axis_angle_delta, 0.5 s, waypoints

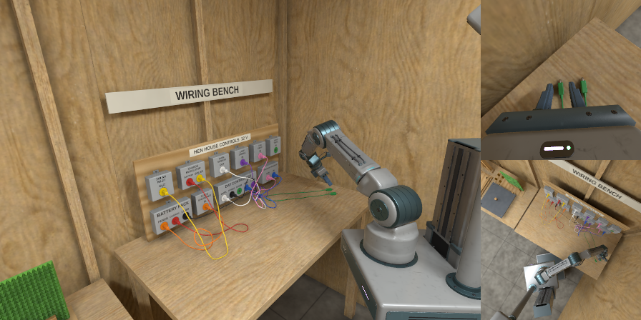R 95 -653 53, -56 -10 -82, -17 98 -1, 31. Base. Camera 451 763 658, 9 -95 -31, -100 -8 -5

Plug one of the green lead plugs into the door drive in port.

position: 0.1 0.0 -3.9; rotation: 0.03 0.02 1.00 2.3
base: 0.0 0.0 0.0
